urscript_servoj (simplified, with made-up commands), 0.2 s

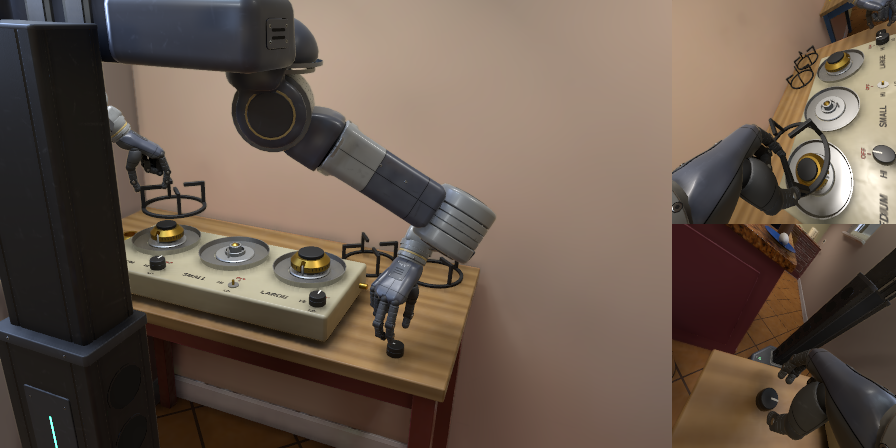R joints 69 58 -104 73 81 -101 -149, 318 -353 58, 1 0 -100, -94 34 -1, 48, tips 15 15 124, 24 78 126, 7 78 125, -10 40 66, -21 39 60. L joints 89 71 -92 104 90 -60 -33, 423 309 232, 1 0 -100, -72 69 0, 29, tips 15 -17 124, 14 -77 125, 6 -45 63, -10 -42 56, -22 -42 51. Torso joints 694. Base. Camera -564 -544 637, 87 32 -37, 36 -93 3
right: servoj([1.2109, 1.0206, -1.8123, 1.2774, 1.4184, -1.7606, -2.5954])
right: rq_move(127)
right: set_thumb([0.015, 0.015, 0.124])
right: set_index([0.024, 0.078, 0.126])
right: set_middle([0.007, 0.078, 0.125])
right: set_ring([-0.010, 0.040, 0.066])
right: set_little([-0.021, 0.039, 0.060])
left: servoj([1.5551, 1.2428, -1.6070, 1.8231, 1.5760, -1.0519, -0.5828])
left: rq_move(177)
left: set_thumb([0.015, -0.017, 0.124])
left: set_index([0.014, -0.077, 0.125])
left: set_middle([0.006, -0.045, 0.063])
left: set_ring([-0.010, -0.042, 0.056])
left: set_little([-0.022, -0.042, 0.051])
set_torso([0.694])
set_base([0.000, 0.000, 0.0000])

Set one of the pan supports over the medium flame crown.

right: servoj([1.2086, 1.0206, -1.8115, 1.2739, 1.4187, -1.7603, -2.5968])
right: set_ring([-0.010, 0.040, 0.065])
right: set_little([-0.022, 0.039, 0.060])
left: servoj([1.6263, 1.2153, -1.6387, 1.7948, 1.6132, -1.0601, -0.7070])
left: rq_move(218)
left: set_thumb([0.017, -0.048, 0.116])
left: set_index([0.018, -0.047, 0.117])
left: set_middle([0.006, -0.044, 0.064])
left: set_little([-0.021, -0.041, 0.051])
set_base([0.000, 0.000, -0.0001])
